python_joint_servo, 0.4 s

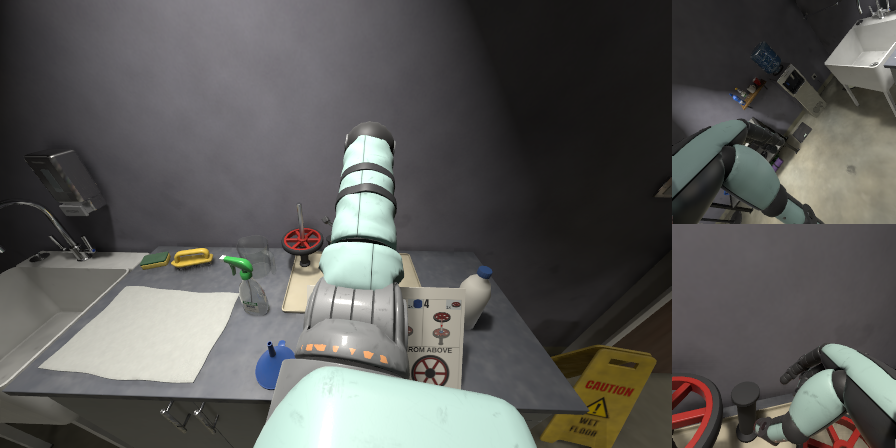R joints -5 119 -77 105 12 -47 -123, 113 -765 197, 55 -35 -76, -50 -87 5, 29, tips 13 11 104, 13 68 105, 5 36 62. L joints 10 129 21 81 155 -103 41, 350 436 658, 0 0 -100, -100 0 0, 81, tips 13 10 103, 18 -89 104, 3 -90 105. Torso joints 447. Base. Head -80 33. Camera 5 -89 699, 14 -82 -55, -99 -17 0
right.servo_j([-0.092, 2.069, -1.341, 1.824, 0.206, -0.815, -2.146])
right.gripper.move(0.029)
right.move_thumb(0.013, 0.011, 0.104)
right.move_index(0.013, 0.068, 0.105)
right.move_middle(0.005, 0.036, 0.062)
left.servo_j([0.183, 2.243, 0.369, 1.419, 2.714, -1.791, 0.709])
left.gripper.move(0.081)
left.move_thumb(0.013, 0.010, 0.103)
left.move_index(0.018, -0.089, 0.104)
left.move_middle(0.003, -0.090, 0.105)
torso.move(0.447)
base.move(0.000, 0.000, 0.000)
head.move(-1.399, 0.583)

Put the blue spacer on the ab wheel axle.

right.servo_j([-0.090, 2.006, -1.322, 1.887, 0.604, -1.048, -2.138])
right.move_thumb(0.013, 0.010, 0.104)
right.move_index(0.013, 0.069, 0.105)
right.move_middle(0.006, 0.037, 0.062)
base.move(0.000, 0.000, 0.001)
head.move(-1.398, 0.583)
